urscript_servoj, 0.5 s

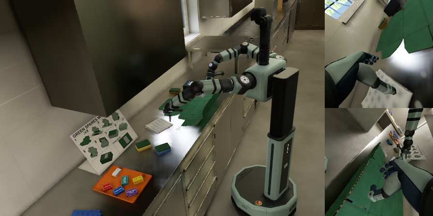R joints 106 8 72 83 38 -31 -102, 452 107 1042, 0 0 -100, -23 97 0, 29, tips 13 11 90, 13 68 91, 5 37 62, -8 34 55. L joints 124 64 8 78 -12 -21 -83, 542 479 955, 22 -3 -97, -87 44 -21, 81, tips 13 12 102, 17 -90 104, 3 -91 104, -11 -92 101. Torso joints 810. Base. Camera -849 1483 1975, 72 -50 -48, -62 -77 -14
servoj([1.8509, 0.1343, 1.2553, 1.4538, 0.6554, -0.5335, -1.7818]) # right
rq_move(164) # right
set_thumb([0.013, 0.011, 0.090]) # right
set_index([0.013, 0.068, 0.091]) # right
set_middle([0.005, 0.037, 0.062]) # right
set_ring([-0.008, 0.034, 0.055]) # right
servoj([2.1578, 1.1239, 0.1396, 1.3604, -0.2101, -0.3685, -1.4510]) # left
rq_move(0) # left
set_thumb([0.013, 0.012, 0.102]) # left
set_index([0.017, -0.090, 0.104]) # left
set_middle([0.003, -0.091, 0.104]) # left
set_ring([-0.011, -0.092, 0.101]) # left
set_torso([0.810])
set_base([0.000, 0.000, 0.0000])

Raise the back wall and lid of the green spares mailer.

servoj([1.8508, 0.1334, 1.2541, 1.4503, 0.6563, -0.5356, -1.7812]) # right
set_thumb([0.012, 0.011, 0.090]) # right
set_ring([-0.008, 0.034, 0.056]) # right
servoj([2.0955, 1.1470, 0.1722, 1.3231, -0.2505, -0.3135, -1.4325]) # left
set_thumb([0.013, 0.012, 0.103]) # left
set_ring([-0.011, -0.092, 0.102]) # left
set_base([0.000, 0.000, -0.0002])
